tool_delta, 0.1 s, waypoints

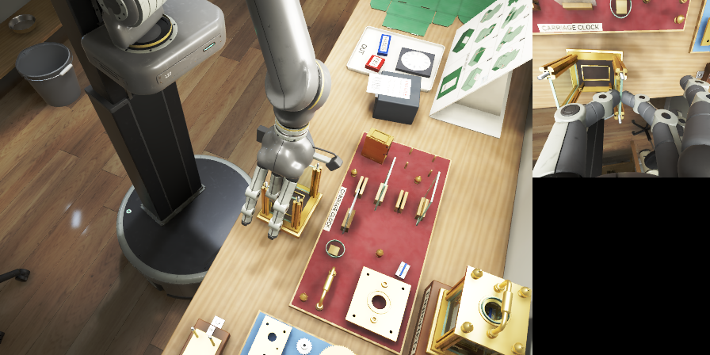R 27 739 464, -7 99 -10, -48 -12 -87, 0, tips 0 -12 175, 30 95 176, 0 8 177, -30 95 176. Base. Camera 885, -1 83 56, 100 1 0

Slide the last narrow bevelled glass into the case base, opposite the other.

R500499507500500500500t500516492i500500500m500474486r500500500 B500500500
